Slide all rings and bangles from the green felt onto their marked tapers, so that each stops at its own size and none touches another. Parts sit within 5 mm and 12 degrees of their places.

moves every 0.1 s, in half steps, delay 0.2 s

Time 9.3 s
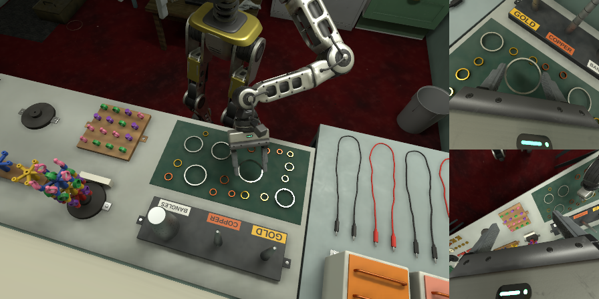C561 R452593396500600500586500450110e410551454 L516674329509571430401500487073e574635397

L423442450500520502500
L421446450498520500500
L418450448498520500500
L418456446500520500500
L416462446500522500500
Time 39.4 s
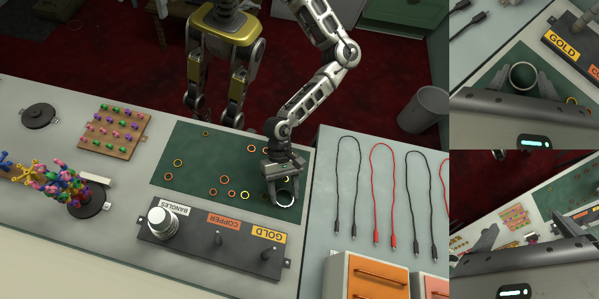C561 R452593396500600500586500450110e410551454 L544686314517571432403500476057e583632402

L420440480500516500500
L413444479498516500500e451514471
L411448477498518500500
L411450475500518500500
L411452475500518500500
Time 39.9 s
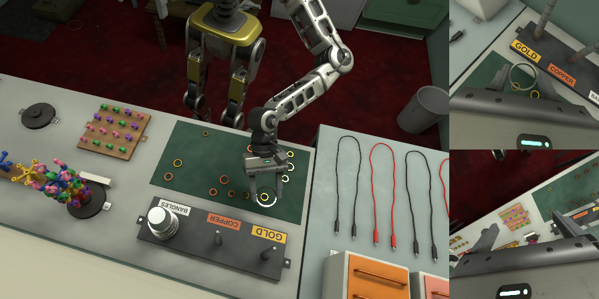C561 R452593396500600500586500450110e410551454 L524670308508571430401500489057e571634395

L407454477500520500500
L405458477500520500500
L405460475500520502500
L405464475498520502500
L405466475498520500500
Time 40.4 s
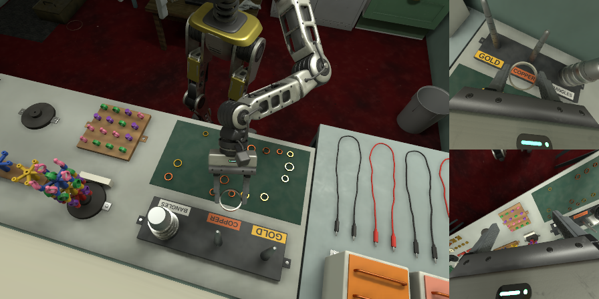C561 R452593396500600500586500450110e410551454 L498658302495571430400500507057e553632385

L401472476500520500500
L401478476500518500500
L407490477498512500500
L418500480
L436508484500502500500
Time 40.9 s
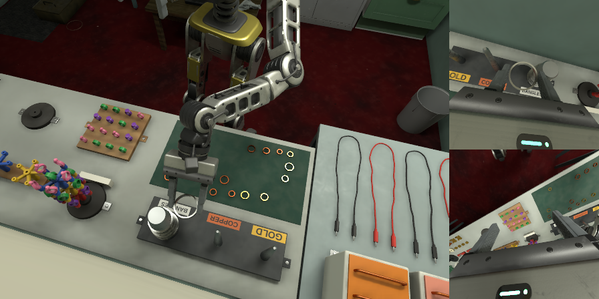C561 R452593396500600500586500450110e410551454 L472650295483571432403500525057e531625380

L457510488
L481508494
hold
L500500500
hold
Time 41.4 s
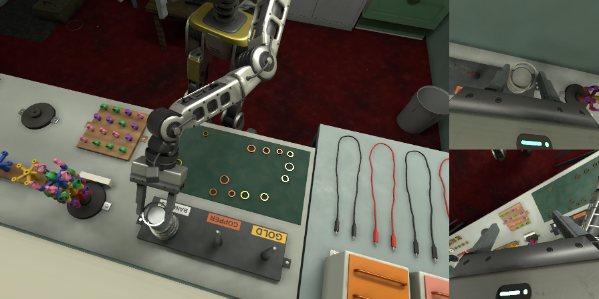C561 R452593396500600500586500450110e410551454 L459651291482571432403500526057e519621381

L500502500
L502506500
L504512500
L502520500
L500528500
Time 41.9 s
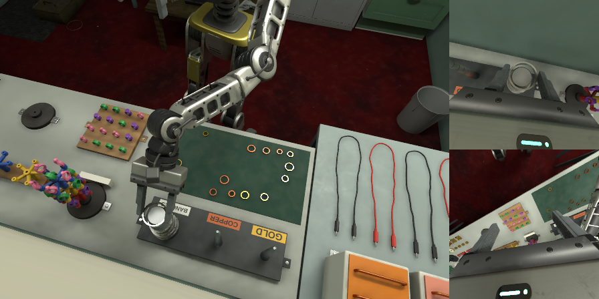C561 R452593396500600500586500450110e410551454 L459653291482571432403500526057e519621381

L500530500
L500524500
L500518500
L500512500
L500506500
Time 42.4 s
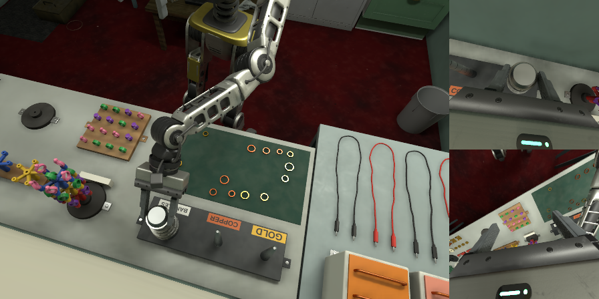C561 R452593396500600500586500450110e410551454 L459660291482571432403500526057e518624382

hold
hold
L500500500500500500510
L500500500500500500509
L500500502
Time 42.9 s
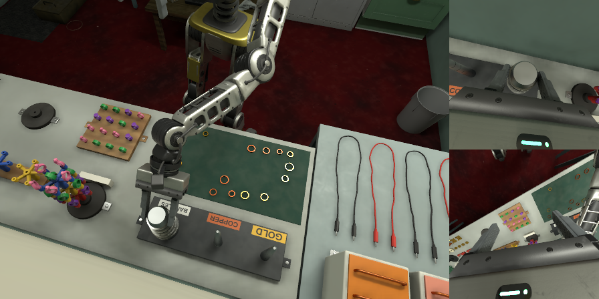C561 R452593396500600500586500450110e410551454 L459660291482571432403500526067e518624382

L506502518
L516504539
L536512555
L553520563500498500471
L565528562
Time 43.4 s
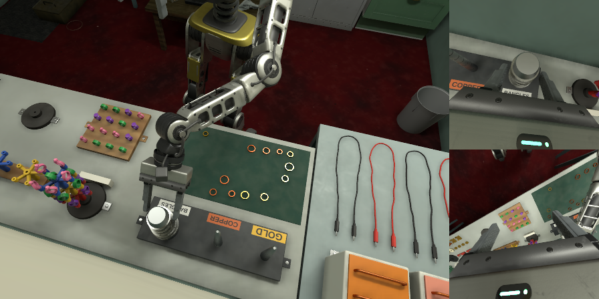C561 R452593396500600500586500450110e410551454 L463662299482571432403500526066e528630383

L568534559500498500500
L570538557500496500500e586534534
L572540557e582528536
L574542555502498500500
L572544551502496500500
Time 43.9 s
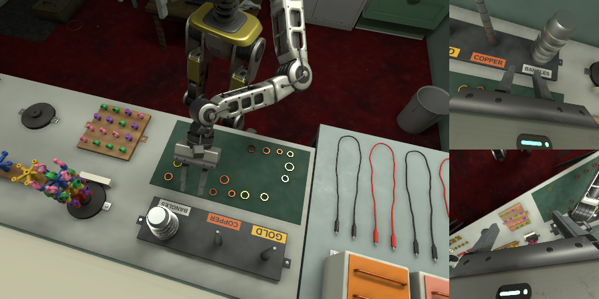C561 R452593396500600500586500450110e410551454 L481671316483570431403500524037e552640390

L565542546
L556540539500498500500
L539536528
L524530516
L511518507
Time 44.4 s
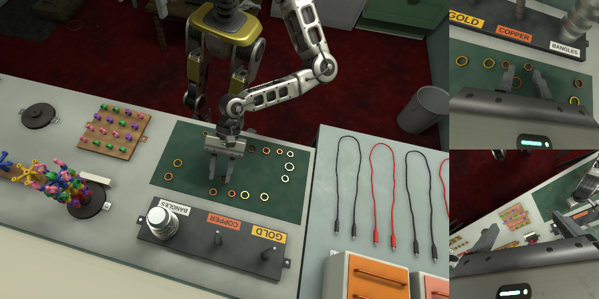C561 R452593396500600500586500450110e410551454 L498682327485571431402500522037e570641399

hold
hold
hold
L500512500
L500522500
L500522502
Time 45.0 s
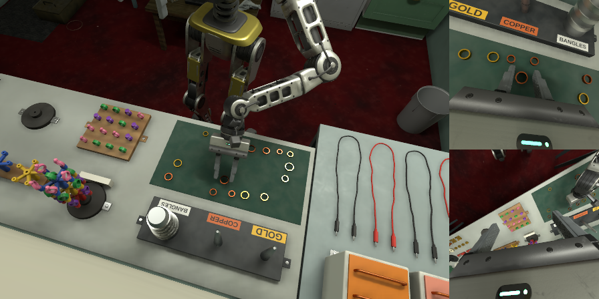C561 R452593396500600500586500450110e410551454 L499684328485571431402500522037e571641400

L500516500
L500510500
hold
hold
L500500500500500500463
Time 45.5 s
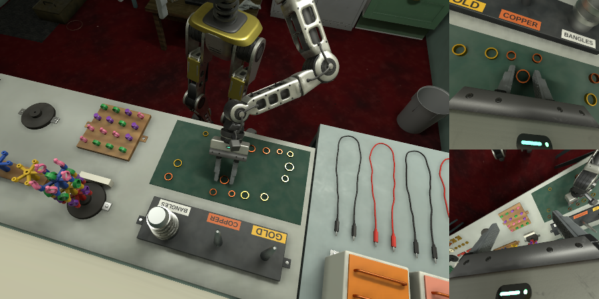C561 R452593396500600500586500450110e410551454 L499689328485571431402500521037e570642401

hold
hold
hold
L500496500
L499478494
L498456484500498500500
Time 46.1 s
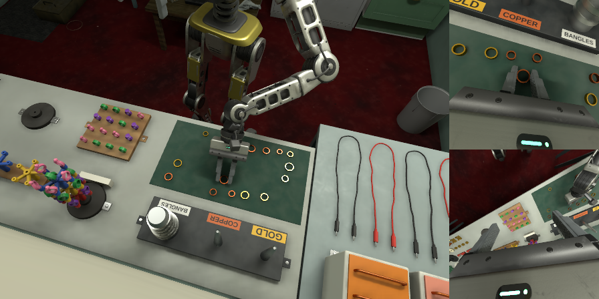C561 R452593396500600500586500450110e410551454 L499689328485571431402500521027e570642401

L497434468
L495420450500498500500
L496416438500498500500
L495418434500498500500
L495422428500496500500
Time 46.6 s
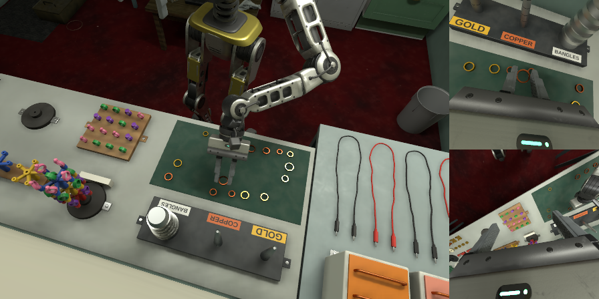C561 R452593396500600500586500450110e410551454 L498673320486571431402500520027e567636394

L492426424
L494430422498496500500
L494436418
L494450416500498500500
L492466420500498500500
